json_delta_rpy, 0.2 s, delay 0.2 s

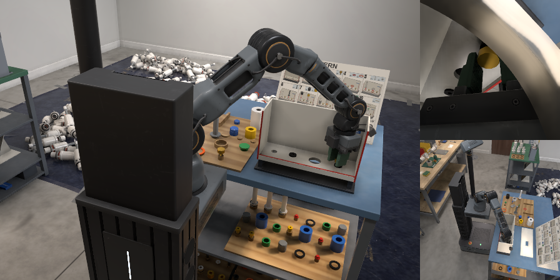R 374 -418 83, -1 0 -100, -70 -71 0, 27. Base. Camera -730 -365 701, 83 29 -48, 35 -94 3

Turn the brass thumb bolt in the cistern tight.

{"arm": {"position": {"x": 2.8, "y": 0.6, "z": -0.1}, "rotation": {"roll": 0.0, "pitch": 0.0, "yaw": -17.4}, "grip": 0.39}}
